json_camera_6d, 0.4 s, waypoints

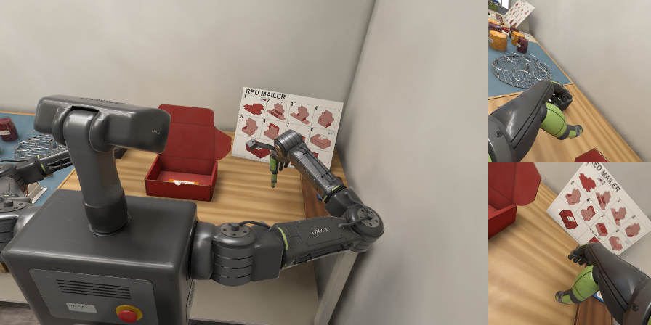R 101 45 1083, -8 82 57, 7 -57 82, 75, tips 15 2 124, 21 92 125, 4 92 125, -12 93 121, -27 93 108. L -445 -131 1191, 34 -10 93, 91 30 -30, 60, tips 15 -9 125, 21 -84 125, 4 -85 125, -12 -85 122, -27 -87 109. Base. Camera 1587, 7 -82 -57
{"right": {"position": [0.101, 0.045, 1.083], "rotation": [-0.994, -0.109, 0.012, 0.072, -0.566, 0.821], "gripper": 0.075, "thumb": [0.015, 0.002, 0.124], "index": [0.021, 0.092, 0.125], "middle": [0.004, 0.092, 0.125], "ring": [-0.012, 0.093, 0.121], "little": [-0.027, 0.093, 0.108]}, "left": {"position": [-0.445, -0.131, 1.191], "rotation": [0.250, -0.949, -0.193, 0.906, 0.299, -0.301], "gripper": 0.060, "thumb": [0.015, -0.009, 0.125], "index": [0.021, -0.084, 0.125], "middle": [0.004, -0.085, 0.125], "ring": [-0.012, -0.085, 0.122], "little": [-0.027, -0.087, 0.109]}, "base": [0.000, 0.000, 0.000]}

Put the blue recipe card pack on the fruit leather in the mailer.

{"right": {"position": [0.247, 0.047, 1.108], "rotation": [-0.994, -0.110, 0.022, 0.082, -0.573, 0.816], "gripper": 0.075, "thumb": [0.014, 0.002, 0.124], "index": [0.021, 0.091, 0.125], "middle": [0.004, 0.092, 0.125], "ring": [-0.012, 0.093, 0.121], "little": [-0.027, 0.093, 0.108]}, "left": {"position": [-0.445, -0.131, 1.192], "rotation": [0.248, -0.949, -0.192, 0.906, 0.298, -0.301], "gripper": 0.060, "thumb": [0.015, -0.009, 0.125], "index": [0.021, -0.084, 0.125], "middle": [0.004, -0.084, 0.125], "ring": [-0.012, -0.085, 0.122], "little": [-0.027, -0.087, 0.109]}, "base": [0.000, 0.000, 0.000]}
